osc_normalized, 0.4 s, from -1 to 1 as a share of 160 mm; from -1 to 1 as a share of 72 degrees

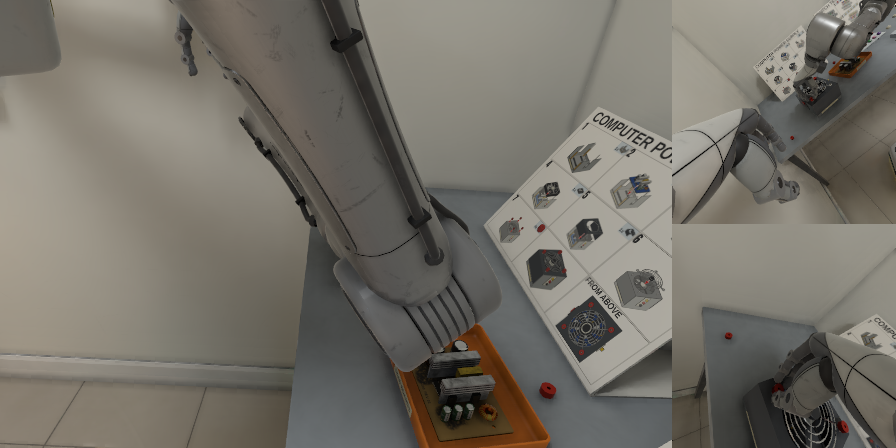R 546 -62 114, 4 -1 -100, 99 -13 4, 11, tips 16 36 134, 26 64 135, 7 62 134, -11 47 60. L 497 256 272, 0 0 -100, -56 83 0, 31, tips 13 -18 134, 16 -84 136, 7 -47 80, -11 -43 71. Base. Camera -1 -447 438, 69 52 -50, 63 -77 7

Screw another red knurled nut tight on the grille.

[-0.006, -0.001, -0.003, 0.004, -0.001, 0.661, 0.61, -0.008, -0.030, -0.005, 0.000, 0.031, 0.000, 0.000, 0.025, 0.000, 0.000, 0.000, 0.000, -0.001, -0.003, 0.001, 0.000, 0.000, 0.000, 0.39, 0.000, 0.000, 0.000, 0.000, 0.000, 0.000, 0.000, 0.000, 0.000, 0.000, 0.000, 0.000, 0.000, 0.000, 0.000]
